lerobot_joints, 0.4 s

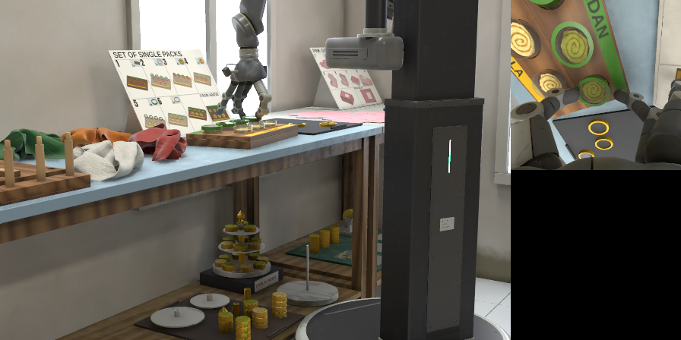R joints -49 42 -24 115 23 38 -19, 473 228 63, -4 -1 -100, 98 19 -4, 58, tips 0 -40 163, 30 124 157, 0 42 170, -30 124 157. Torso joints 794. Base. Camera -1518 1248 277, 87 -45 -17, -46 -89 -1
{"j1.pos": -49.1, "j2.pos": 42.0, "j3.pos": -24.5, "j4.pos": 114.8, "j5.pos": 23.0, "j6.pos": 37.9, "j7.pos": -19.4, "grip.pos": 38, "thumb_x.pos": 0.0, "thumb_y.pos": -39.8, "thumb_z.pos": 163.4, "index_x.pos": 30.3, "index_y.pos": 124.4, "index_z.pos": 157.0, "middle_x.pos": 0.0, "middle_y.pos": 41.8, "middle_z.pos": 169.8, "ring_x.pos": -30.3, "ring_y.pos": 124.4, "ring_z.pos": 157.1, "t1.pos": 793.9, "forward.pos": 0.0, "left.pos": 0.0, "turn_left.pos": 0.0}

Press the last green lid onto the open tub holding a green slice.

{"j1.pos": -50.6, "j2.pos": 38.9, "j3.pos": -26.4, "j4.pos": 115.2, "j5.pos": 19.8, "j6.pos": 41.1, "j7.pos": -18.5, "grip.pos": 45, "thumb_x.pos": 0.0, "thumb_y.pos": -47.0, "thumb_z.pos": 173.6, "index_x.pos": 30.3, "index_y.pos": 123.8, "index_z.pos": 157.3, "middle_x.pos": 0.0, "middle_y.pos": 45.1, "middle_z.pos": 176.1, "ring_x.pos": -30.3, "ring_y.pos": 124.4, "ring_z.pos": 157.2, "t1.pos": 794.0, "forward.pos": -0.1, "left.pos": 0.1, "turn_left.pos": 0.0}
